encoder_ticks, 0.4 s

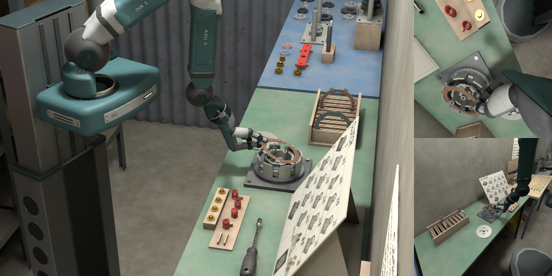R joints -44 46 138 -43 -171, 395 300 94, 75 61 -25, -26 -8 -96, 0, tips 16 37 125, 17 50 125, 7 45 63. Torso joints 774. Base. Camera 1182 -1097 1041, -50 71 -50, 83 56 -2
1542,2575,3623,1554,103,0,16,37,125,17,50,125,7,45,63,774,0,0,2048

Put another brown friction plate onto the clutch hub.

1540,2599,3612,1543,105,0,17,50,121,17,46,123,7,45,63,774,0,0,2048
